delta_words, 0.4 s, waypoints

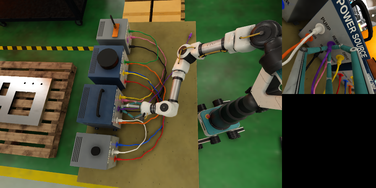R -230 974 238, -92 38 12, -6 -42 90, 12, tips 0 -11 198, 14 8 198, -8 6 198. Base. Camera 1089, -11 94 32, 99 12 0

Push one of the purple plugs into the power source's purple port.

R left 9 up 3 away 1 tipaway 0 open 4t500521492i474485489m525485487 B500500500
